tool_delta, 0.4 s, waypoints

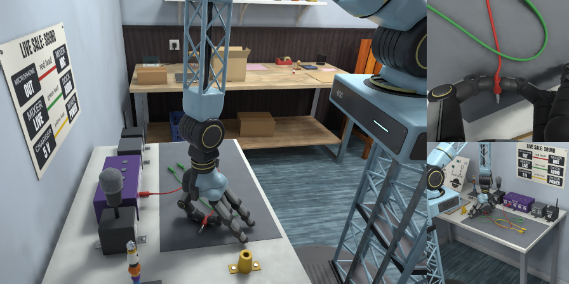R -1 565 582, 6 100 -2, 93 -7 -37, 6, tips 0 -17 156, 30 117 163, 0 12 159, -30 115 165. Base. Camera 572, 1 48 88, 100 -3 0

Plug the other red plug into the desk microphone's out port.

R486491464487496522494t500518489i500487509m500472481r500490506 B500500500
